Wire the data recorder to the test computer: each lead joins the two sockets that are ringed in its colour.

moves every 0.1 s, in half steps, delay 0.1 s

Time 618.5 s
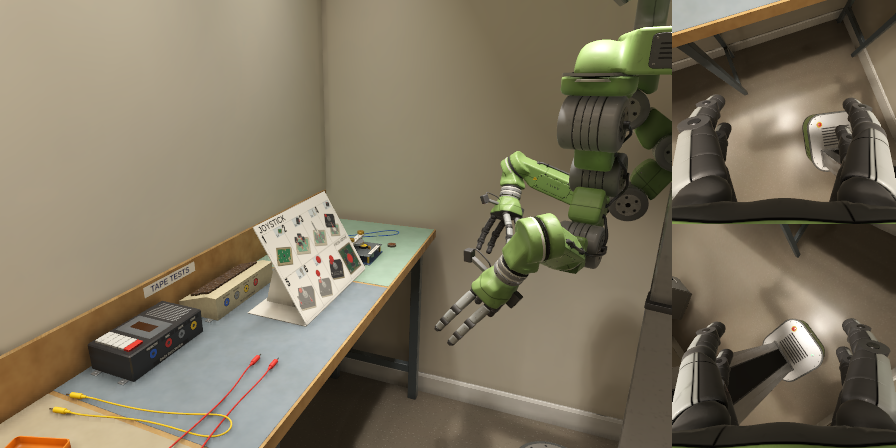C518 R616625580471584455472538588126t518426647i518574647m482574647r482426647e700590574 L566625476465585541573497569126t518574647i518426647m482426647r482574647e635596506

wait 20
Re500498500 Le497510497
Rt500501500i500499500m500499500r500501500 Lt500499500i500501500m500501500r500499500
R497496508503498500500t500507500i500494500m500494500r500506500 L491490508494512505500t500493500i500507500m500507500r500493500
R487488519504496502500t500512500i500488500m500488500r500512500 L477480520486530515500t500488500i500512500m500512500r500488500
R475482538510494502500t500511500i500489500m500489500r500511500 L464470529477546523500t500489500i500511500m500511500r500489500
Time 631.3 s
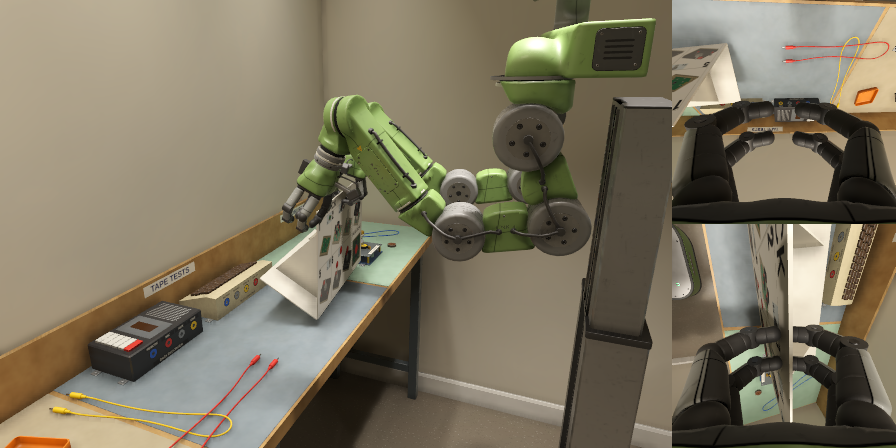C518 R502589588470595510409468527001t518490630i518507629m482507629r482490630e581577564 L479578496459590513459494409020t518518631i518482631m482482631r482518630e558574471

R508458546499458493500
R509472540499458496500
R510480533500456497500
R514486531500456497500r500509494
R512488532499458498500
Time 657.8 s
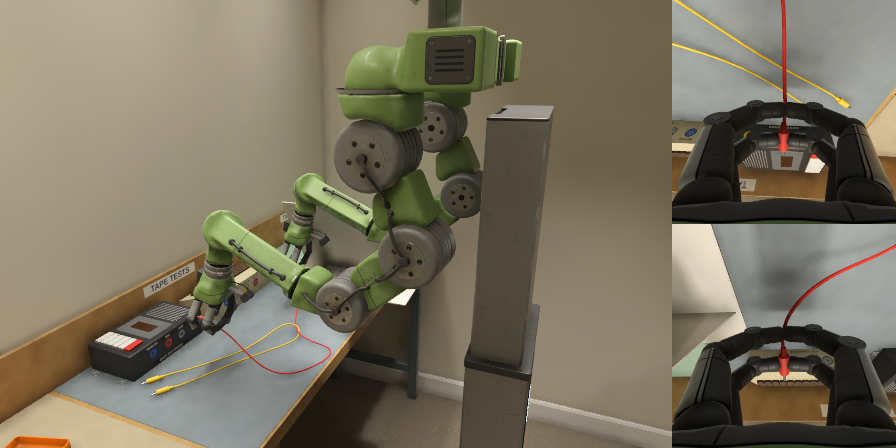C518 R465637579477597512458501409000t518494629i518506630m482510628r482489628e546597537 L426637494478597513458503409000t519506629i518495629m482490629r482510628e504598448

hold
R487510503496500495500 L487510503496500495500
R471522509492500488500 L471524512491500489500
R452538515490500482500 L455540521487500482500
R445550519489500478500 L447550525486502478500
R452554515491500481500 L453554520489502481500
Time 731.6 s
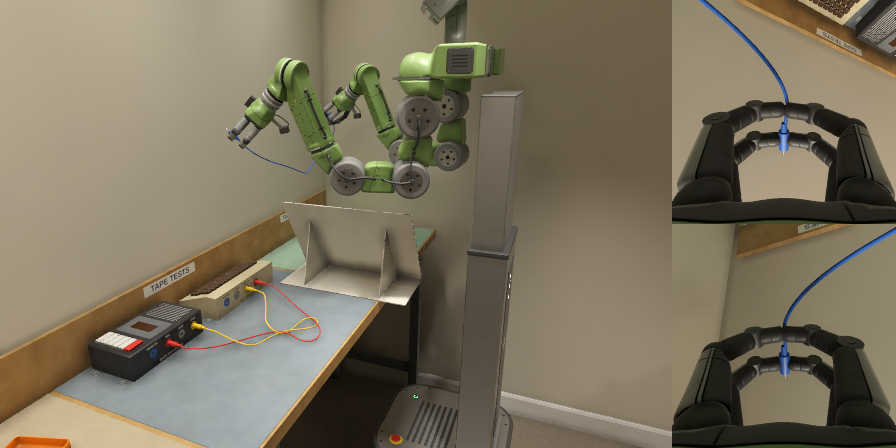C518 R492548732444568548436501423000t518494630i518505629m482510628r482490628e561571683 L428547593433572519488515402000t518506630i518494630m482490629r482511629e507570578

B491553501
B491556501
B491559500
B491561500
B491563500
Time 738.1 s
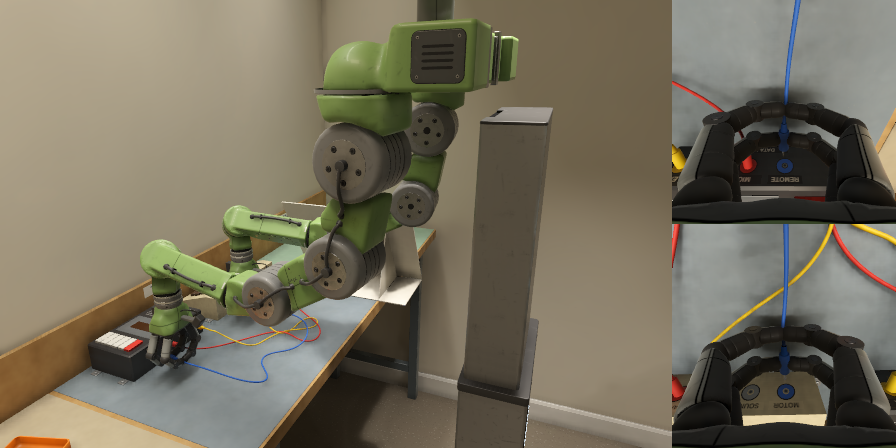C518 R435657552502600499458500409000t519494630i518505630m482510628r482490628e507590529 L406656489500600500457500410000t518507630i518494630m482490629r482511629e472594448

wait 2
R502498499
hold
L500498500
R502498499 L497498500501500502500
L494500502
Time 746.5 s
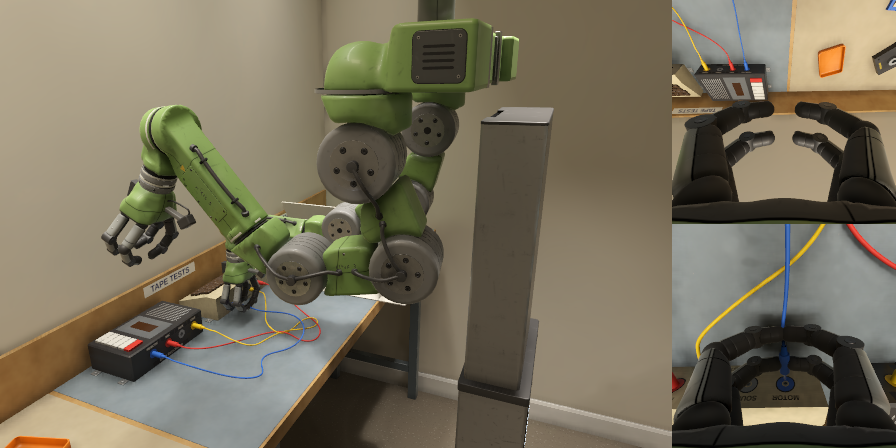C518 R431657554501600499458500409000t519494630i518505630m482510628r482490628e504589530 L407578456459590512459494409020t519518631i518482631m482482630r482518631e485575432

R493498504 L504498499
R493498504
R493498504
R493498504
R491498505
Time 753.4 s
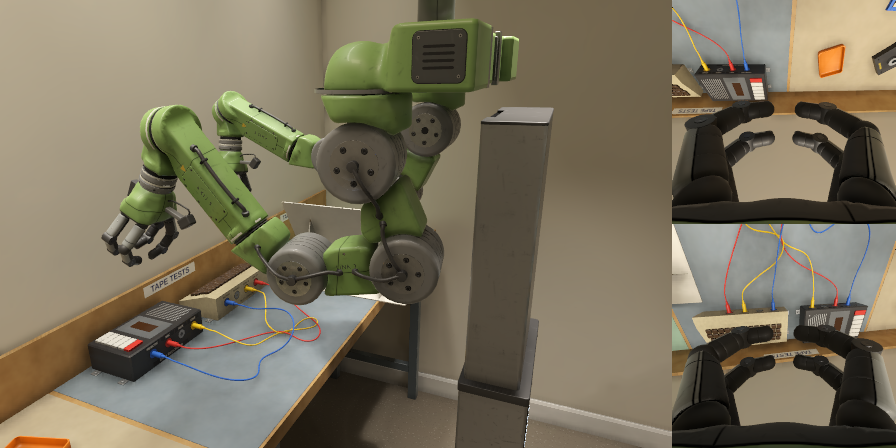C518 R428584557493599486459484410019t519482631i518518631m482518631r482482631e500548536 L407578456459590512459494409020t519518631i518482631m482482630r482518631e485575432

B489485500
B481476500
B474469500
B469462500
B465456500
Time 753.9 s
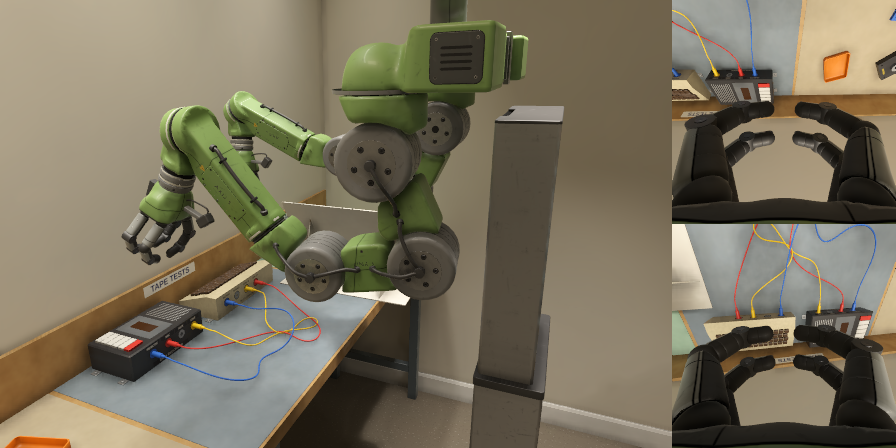C518 R440585563493599486459485410019t519482631i518518631m482518631r482482631e516548544 L419579462459591513458494409020t519518631i518482631m482482630r482518631e502575440

B462452500
B459450500
B458449500
B459449500
B460451500
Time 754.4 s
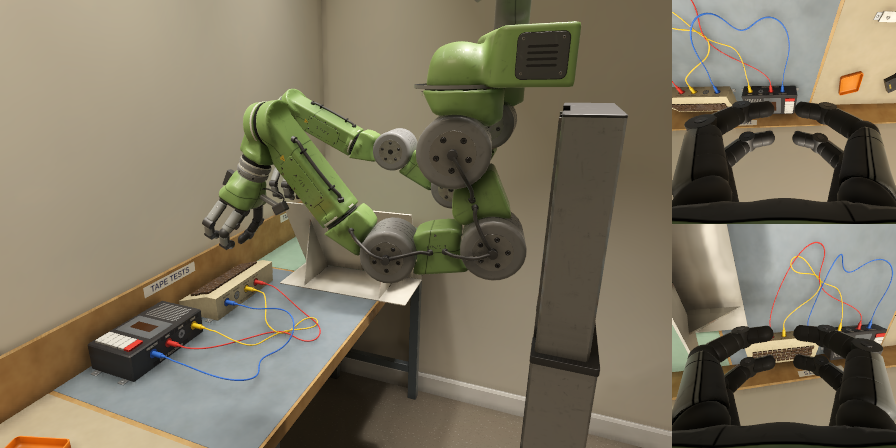C518 R472585578493599486459484410019t519482631i518518631m482518631r482482631e547548560 L451578478459591512459494409020t519518631i518482631m482482630r482518631e533575455

B462454500
B466458500
B471464500
B476471500
B483478500
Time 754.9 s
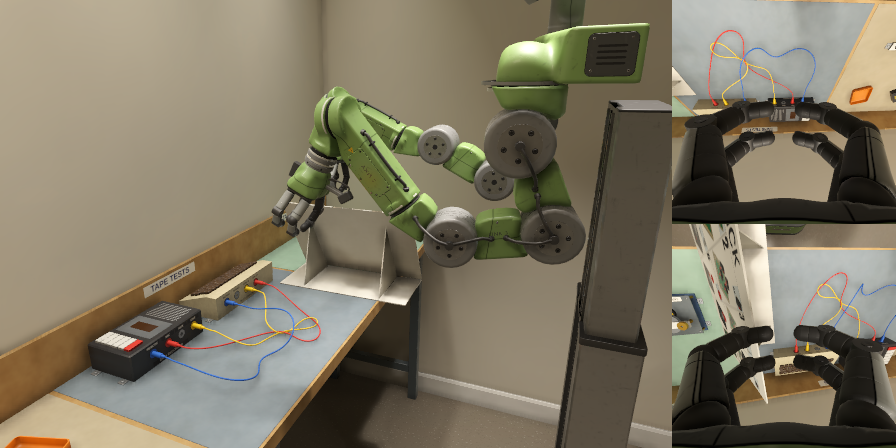C518 R499585592493599486459484410019t519482631i518518631m482518631r482482631e572548572 L478578492459590512459493409020t519518631i518482631m482482630r482518631e557575467

B490487500
B496495500
hold
hold
hold
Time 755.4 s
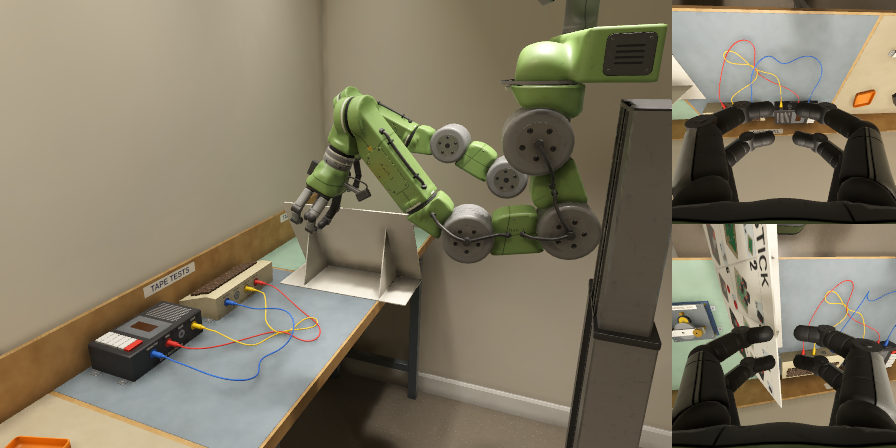C518 R504585594493599486459484410019t519482631i518518631m482518631r482482631e575548574 L483578494459590512459494409020t519518631i518482631m482482630r482518631e561575469

hold
hold
hold
R503500500
hold
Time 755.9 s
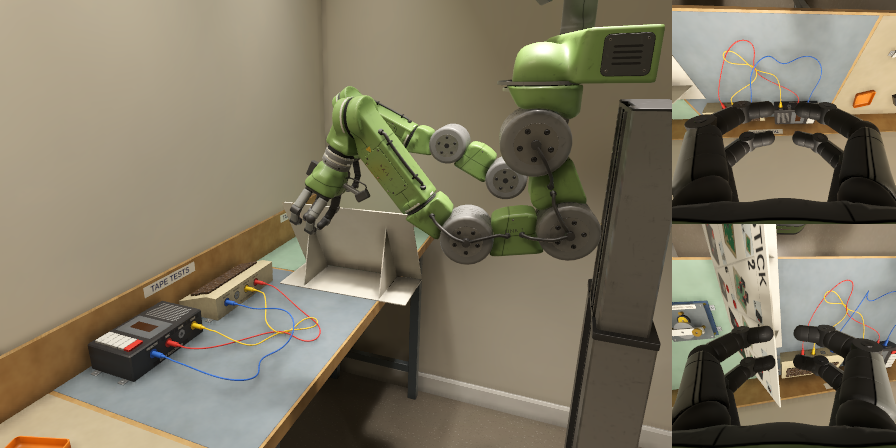C518 R504584594493599486459484410019t519482631i518518631m482518631r482482631e576548574 L483578494459590512459494409020t519518631i518482631m482482630r482518631e561575469

hold
R501518502t500497500i500503500m500503500r500497500
R502538506t500495500i500505500m500505500r500495500
R502552511r500496500
R503556513
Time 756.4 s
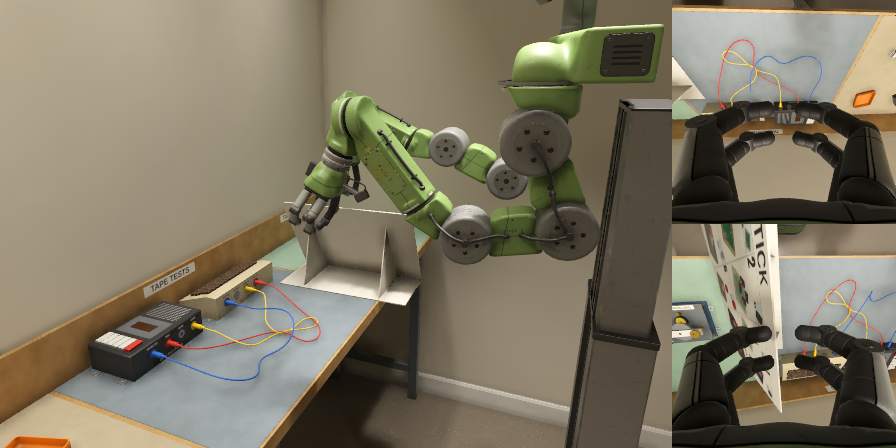C518 R504589595493599486459484410024t519480631i518520631m482520631r482480631e576551574 L483578493459591512459494409020t519518631i518482631m482482630r482518631e561575469

R505554512
R504548510
R502542506
R504534502
R506518500
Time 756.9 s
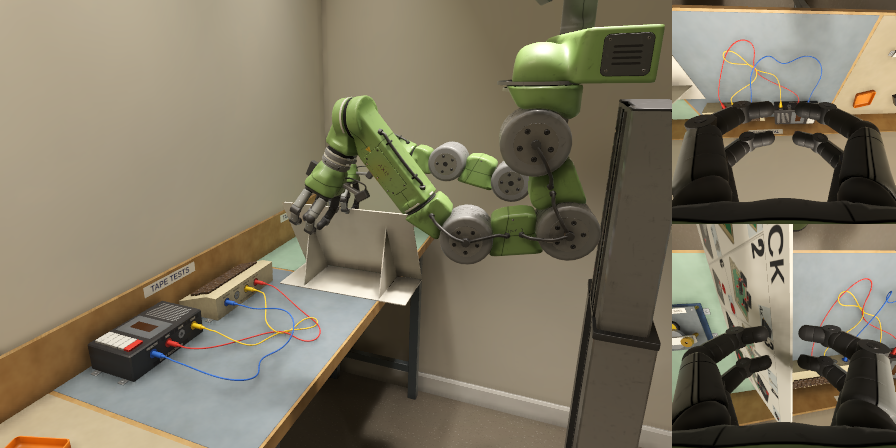C518 R504604598493599486459484410029t519477631i518523631m482523631r482478631e576562575 L483578494459590512459494409020t519518631i518482631m482482630r482518631e561575469

hold
R503498500
Rt500504500i500497500m500497500r500503500
Rt500507500i500495500m500495500r500505500
Ri500495500m500495500r500505500
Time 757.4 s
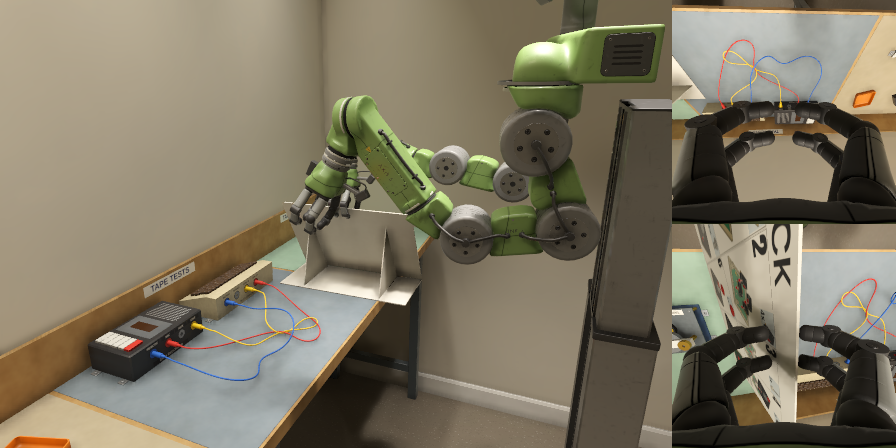C518 R504606598493599486459484410026t519479631i518521631m482521631r482479631e577563575 L483578494459590512459494409020t519518631i518482631m482482630r482518631e561575469

Ri500495500m500495500r500505500
Rt500497500i500495500m500495500r500505500
Ri500495500m500495500r500505500
Ri500495500m500495500r500501500
Ri500495500m500495500
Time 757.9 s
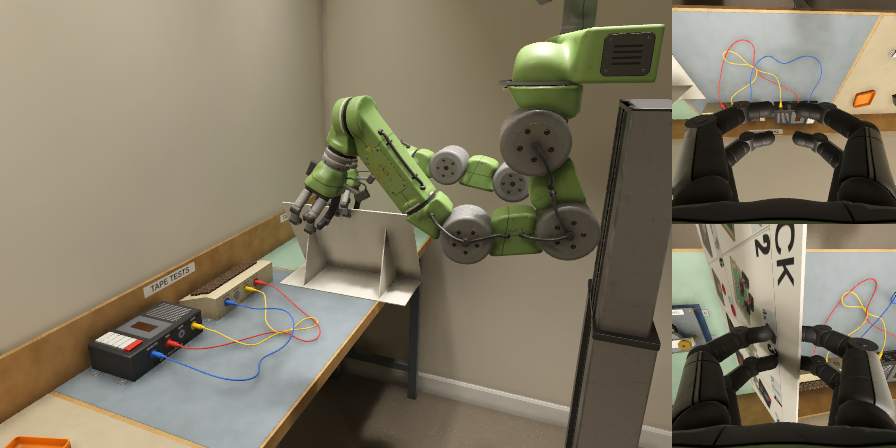C518 R504606598493599486459484410017t519480631i518513631m482513631r482486631e577563575 L483578494459590512459494409020t519518631i518482631m482482630r482518631e561575469

Ri500495500m500495500r500499500
Ri500495500m500495500
Ri500495500m500494500
Rt500503499i500499499m500499499r500502499
Rt500505499i500496497m500496497r500505498
Rt500507498i500493495m500493495r500509496
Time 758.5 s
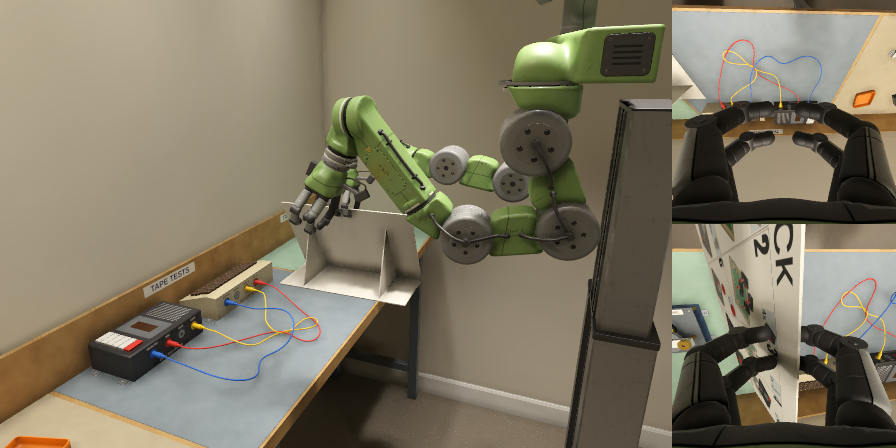C518 R504605598493599486459484410011t519480631i518508631m482508632r482484631e577563575 L483578494459590512459494409020t519518631i518482631m482482630r482518631e561575469

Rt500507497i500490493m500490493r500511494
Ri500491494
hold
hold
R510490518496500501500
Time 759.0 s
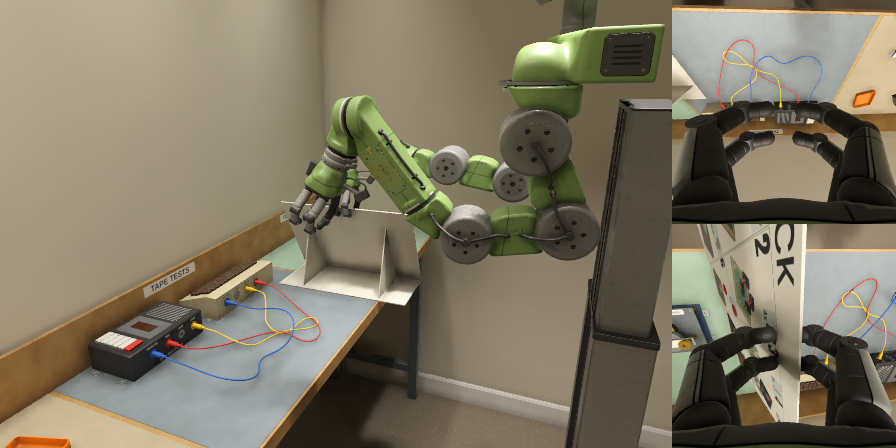C518 R504606598493599487459485410005t519486629i518507630m482507630r482486630e577563575 L483578494459590512459494409020t519518631i518482631m482482630r482518631e561575469

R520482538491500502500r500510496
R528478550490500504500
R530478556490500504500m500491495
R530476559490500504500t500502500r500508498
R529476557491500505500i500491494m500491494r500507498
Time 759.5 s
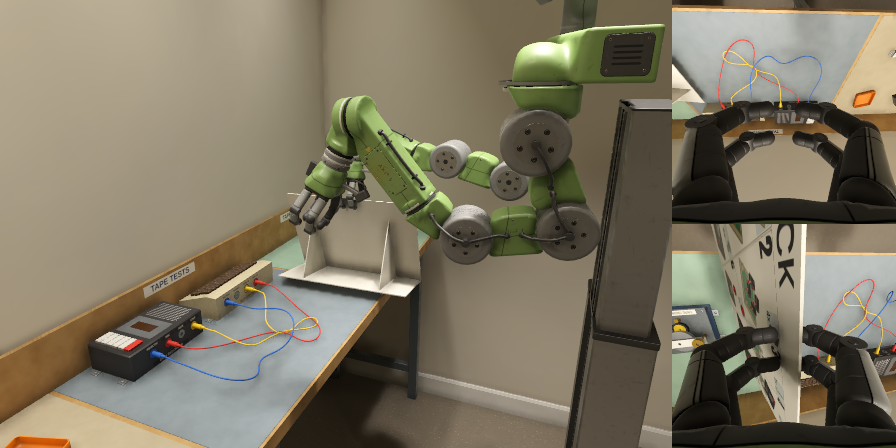C518 R509601608491598481459479411003t519487628i518506630m482507630r482488628e579559581 L483578494459590512459494409020t519518631i518482631m482482630r482518631e561575469

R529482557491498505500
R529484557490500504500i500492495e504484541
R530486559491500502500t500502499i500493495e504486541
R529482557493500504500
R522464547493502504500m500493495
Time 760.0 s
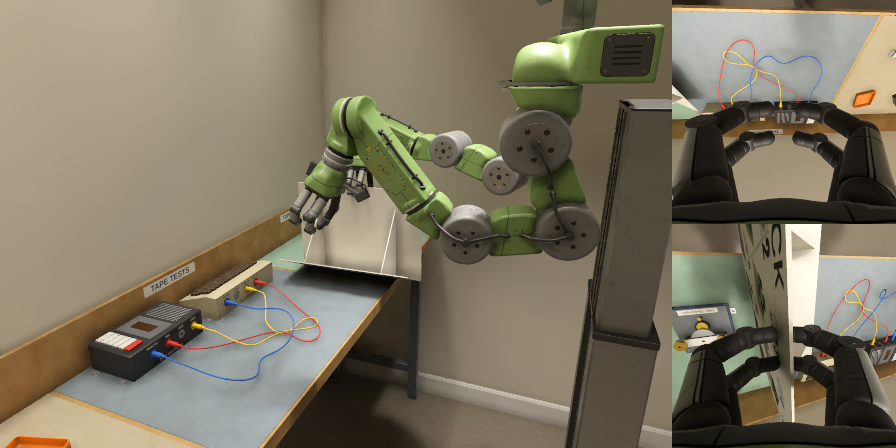C518 R516597624488595472460470413001t519487629i518504629m482505629r482488629e581554592 L483578494459590512459494409020t519518631i518482631m482482630r482518631e561575469

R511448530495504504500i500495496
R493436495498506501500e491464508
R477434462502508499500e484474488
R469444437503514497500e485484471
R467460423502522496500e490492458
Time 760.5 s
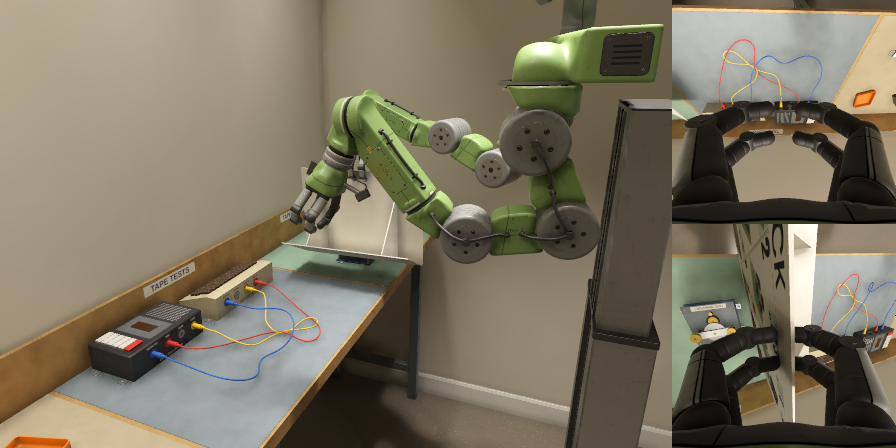C518 R515583626485594471456467417002t519487628i518505629m482506630r482488629e580544593 L483578494459590512459494409020t519518631i518482631m482482630r482518631e562575469

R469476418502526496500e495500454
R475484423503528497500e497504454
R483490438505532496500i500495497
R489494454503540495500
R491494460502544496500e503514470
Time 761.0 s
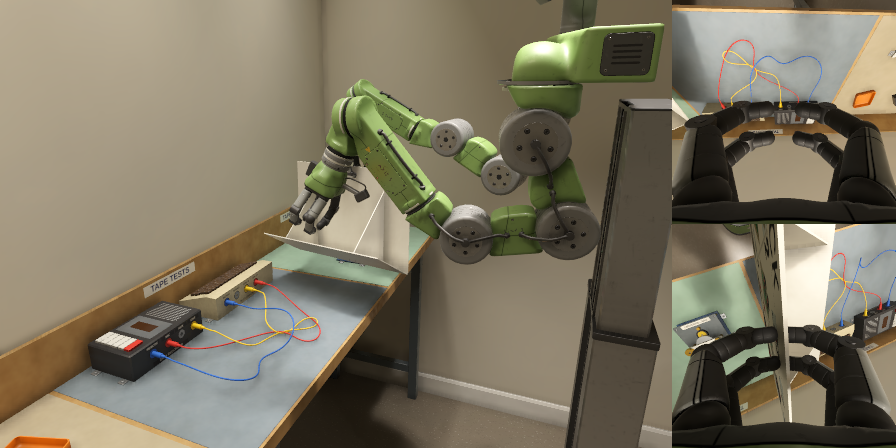C518 R508578607482596479433472431001t519487629i518504628m482505629r482488629e580546581 L483578494459591512459494409020t519518631i518482631m482482630r482518631e561575469

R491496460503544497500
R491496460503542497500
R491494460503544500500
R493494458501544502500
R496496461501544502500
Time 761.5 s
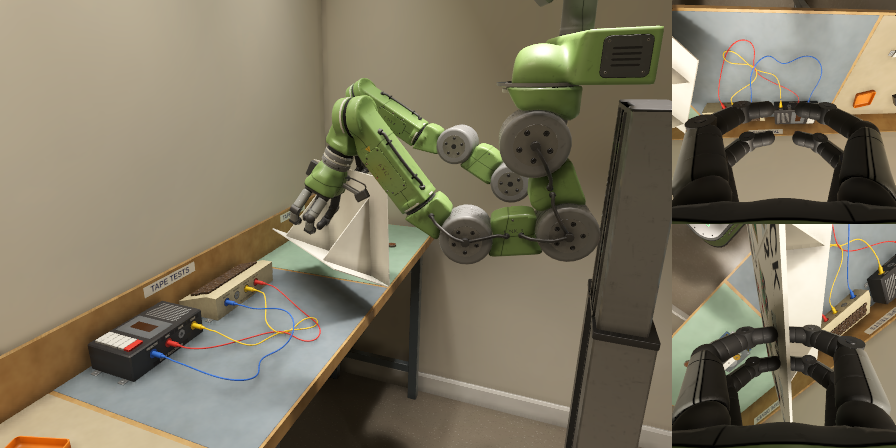C518 R505578598478597489412476460001t519487629i518504629m482505629r482488629e582549574 L483578494459591512459494409020t519518631i518482631m482482630r482518631e561575469

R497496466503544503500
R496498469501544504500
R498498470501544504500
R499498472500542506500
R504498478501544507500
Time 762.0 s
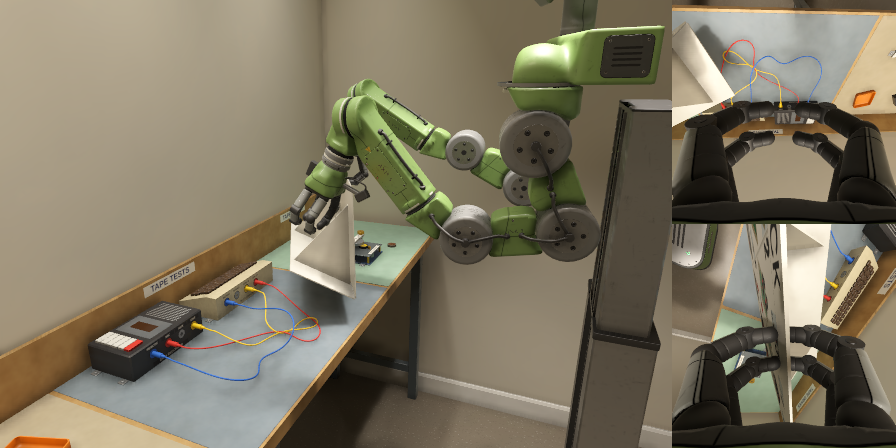C518 R503578589473596502404473503001t519487628i518504629m482505629r482488629e585553565 L483578494459591512459494409020t519518631i518482631m482482630r482518631e561575469

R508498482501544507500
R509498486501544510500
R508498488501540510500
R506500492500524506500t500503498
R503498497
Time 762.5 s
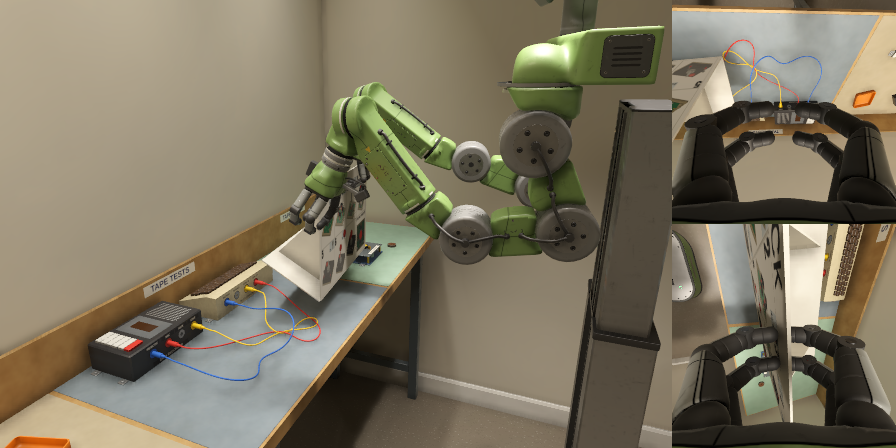C518 R503578585469594513413467537001t519487629i518504629m482505629r482488629e587558561 L483578494459591512459494409020t519518631i518482631m482482630r482518631e561575469

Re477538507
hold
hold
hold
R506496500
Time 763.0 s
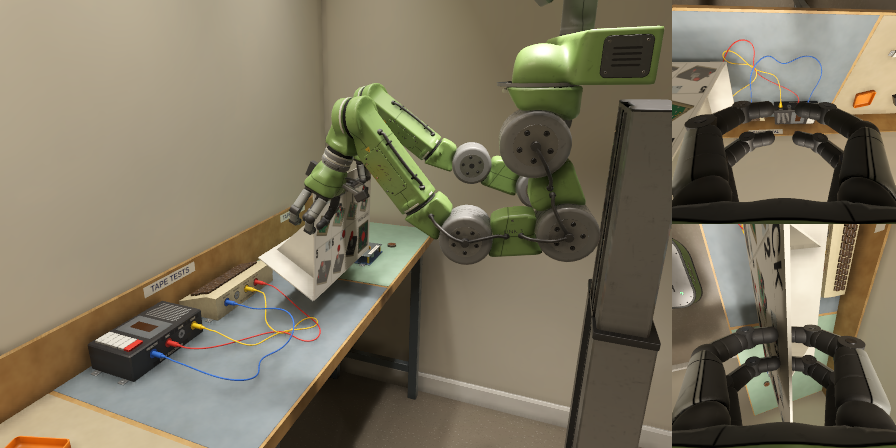C518 R503578585469594514415466540001t519487628i518504629m482505629r482488629e587559561 L483578494459591512459494409020t519518631i518482631m482482630r482518631e561575469

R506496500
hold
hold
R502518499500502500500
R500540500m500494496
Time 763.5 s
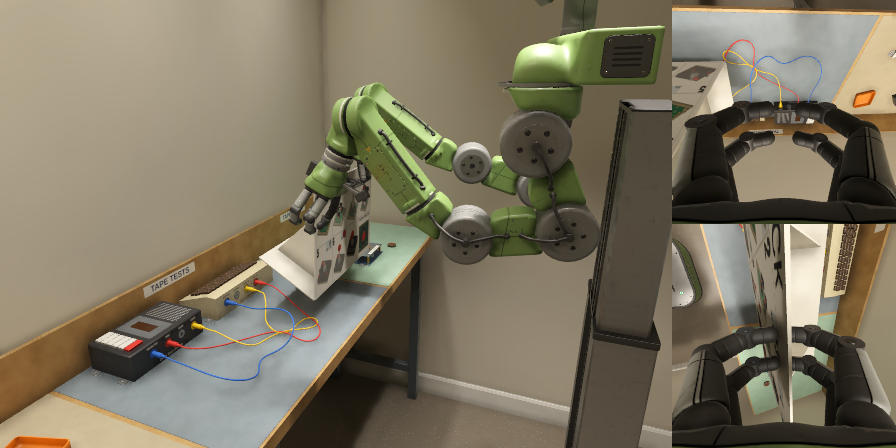C518 R504578585469594514415466540001t519487628i518504629m482505629r482488629e587559561 L483578494459590512459494409020t519518631i518482631m482482630r482518631e561575469

R500550500
R500548500
R502546499500500500500r500508496
R500544500
R490534506500500500500
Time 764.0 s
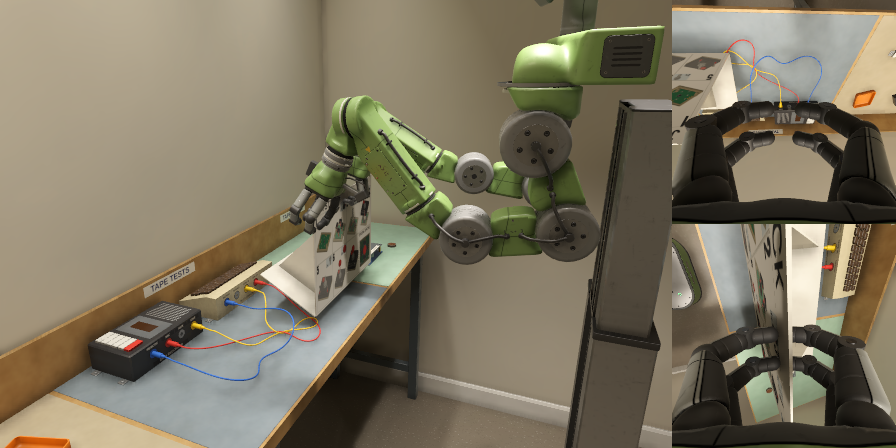C518 R503591585470595514415467541001t519487628i518505629m482505630r482488629e589566561 L483578494459590512459494409020t519518631i518482631m482482630r482518631e561575469

R476524513500500497500m500493495
R462512520499500496500
R453506522498500494500t500502499
R452510524496500493500
R452512524498500494500r500507497
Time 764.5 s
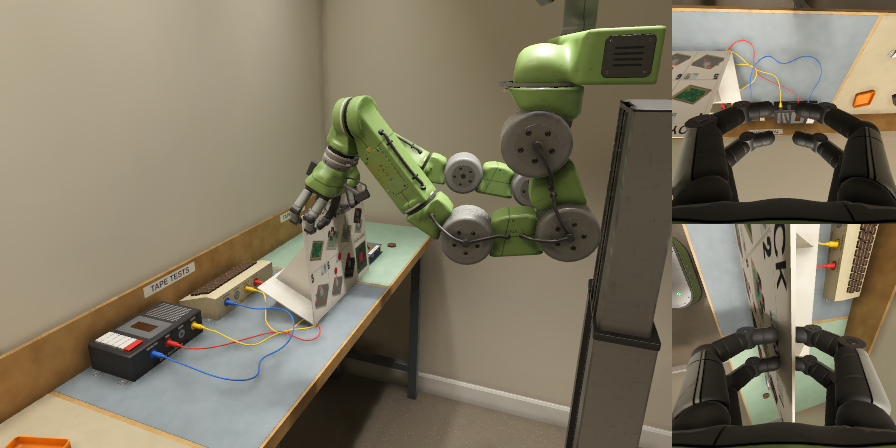C518 R493597590475596512413472541002t519488628i518505629m482506630r482488629e578563565 L483578493459590512459494409020t519518631i518482631m482482630r482518631e561576469

R454512524498500494500
R459514523497500497500i500493496
R462516520497500497500m500491494
R465518520499500496500i500492495
R465518520499500496500t500501500r500507498
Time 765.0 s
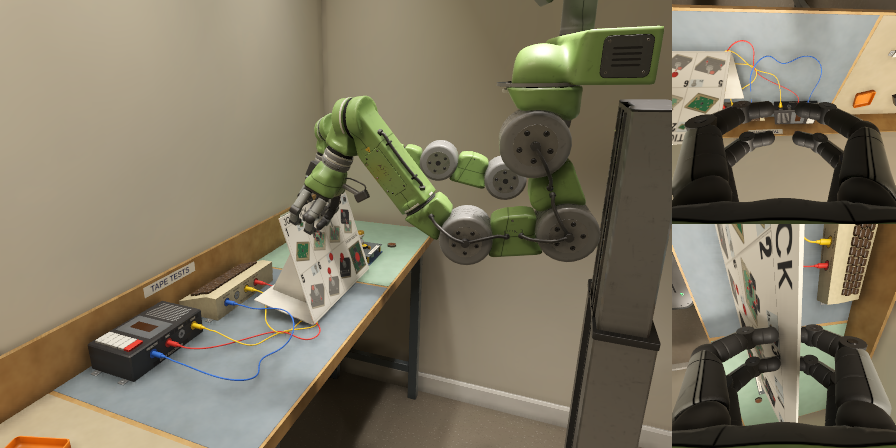C518 R481601596481598509412479542003t519488627i518506630m482507630r482488628e564555570 L483578493459590512459494409020t519518631i518482631m482482630r482518631e561576469

R465518520499500496500m500490493
R466518519497500497500
R472516517497500497500i500493495m500492494r500505498
R485510510t500501500i500497498m500497498r500502499
Rt500499500i500500499m500501500r500500501
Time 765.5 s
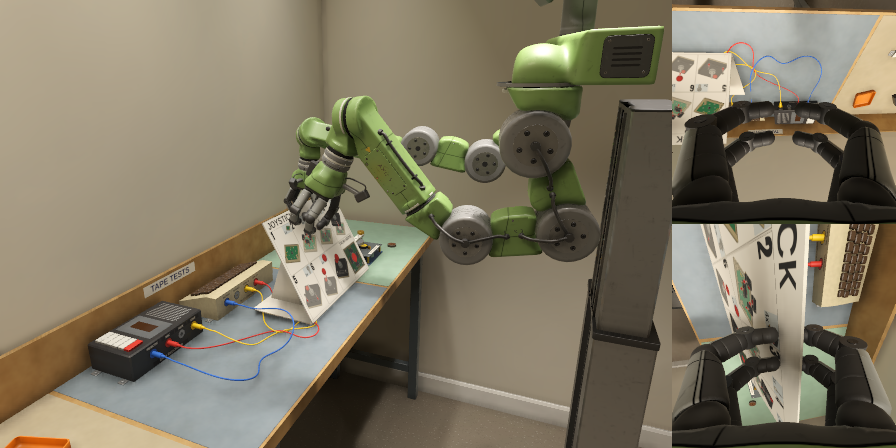C518 R472605600486599506411485543003t519487627i518507631m482507631r482487628e555548574 L483578494459590512459494409020t519518631i518482631m482482630r482518631e561576469

Ri500501500m500501500r500499501
Rt500497501i500501500m500502500r500498501
Rt500497500i500502499m500502499r500497500
Rt500494500i500507499m500507499r500493500
Rt500491502i500514499m500513499r500490501
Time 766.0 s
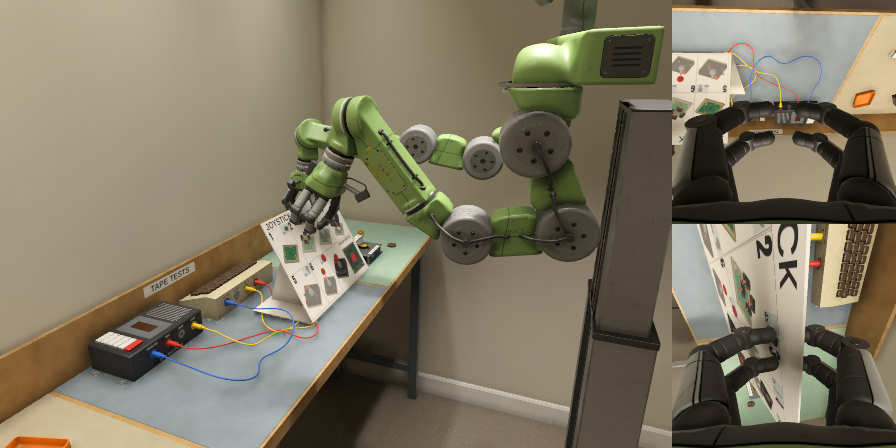C518 R471605600486599507411484543008t519485628i518509631m482510631r482486629e554548574 L483578493459590512459494409020t519518631i518482631m482482630r482518631e561575469

Rt500494502i500512500r500493502
Rt500497502
Rt500500501
hold
hold
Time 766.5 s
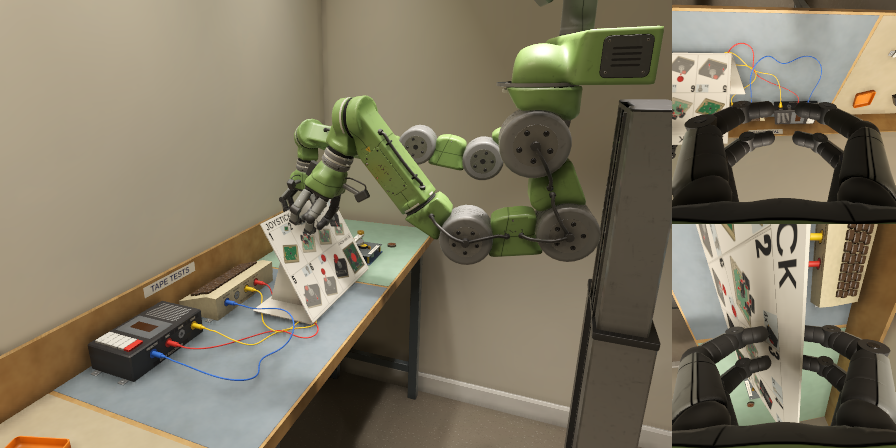C518 R471605600486599507411484543029t519478630i518522630m482523630r482477630e555548574 L483578494459590512459494409020t519518631i518482631m482482630r482518631e561575469

hold
R500476500e493490501
R496452501e489480502
R496434501
R498426501
R510418496
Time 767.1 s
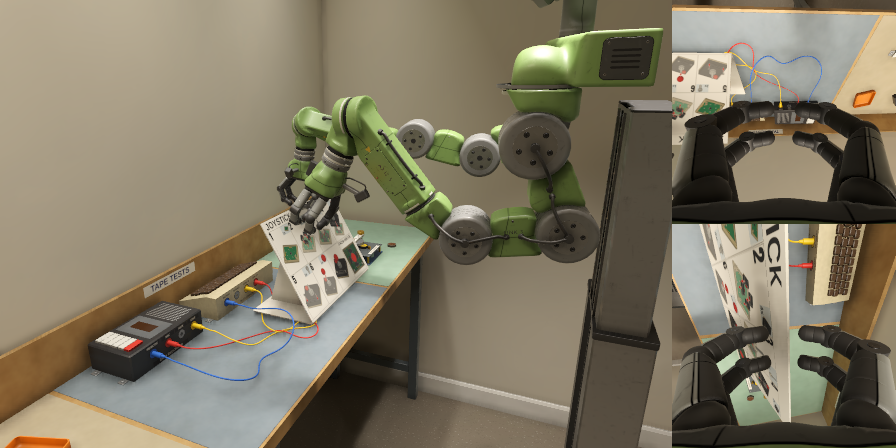C518 R470595601485599507411484543029t519478630i518522630m482523630r482477630e553544574 L483578494459590512459494409020t519518631i518482631m482482630r482518631e561576469

R523414490
R537412484
R544416480
R539436484
R528456489
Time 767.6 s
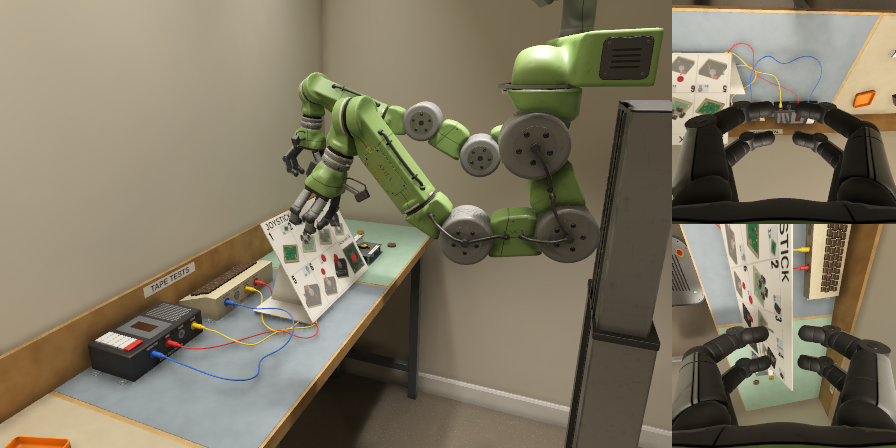C518 R478571597485599507411483543029t519478630i518522630m482523630r482477630e559531572 L483578493459590512459494409020t519518631i518482631m482482630r482518631e561576469

R515480492
R506494498
R503500500
hold
hold
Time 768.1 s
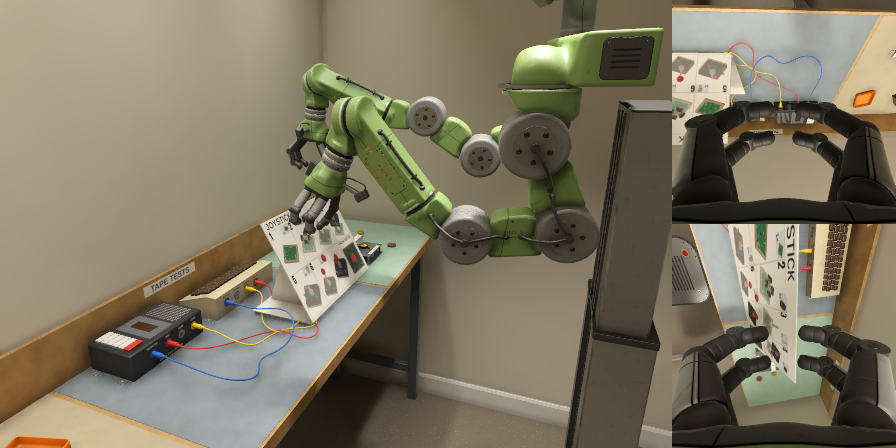C518 R479569597486599507411484543029t519478630i518522630m482523630r482477630e560529571 L483578494459591512459494409020t519518631i518482631m482482630r482518631e561576469

hold
hold
hold
hold
hold
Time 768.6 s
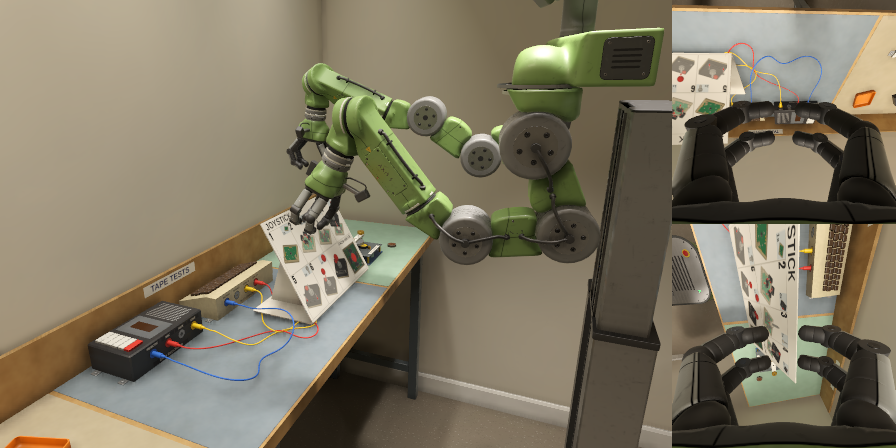C518 R479569597486599507411484543029t519478630i518522630m482523630r482477630e560529571 L483578494459590512459494409020t519518631i518482631m482482630r482518631e561576469

hold
hold
hold
hold
hold
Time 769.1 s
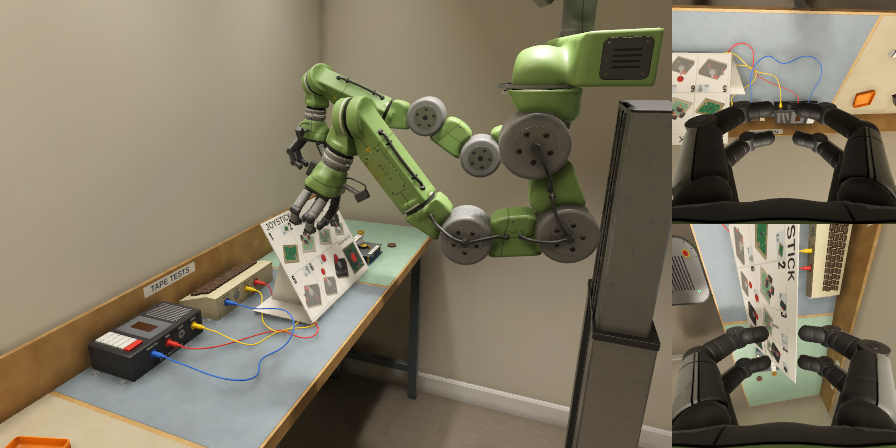C518 R479569597486599507411484543029t519478630i518522630m482523630r482477630e560529571 L483578494459590512459494409020t519518631i518482631m482482630r482518631e561576469

done
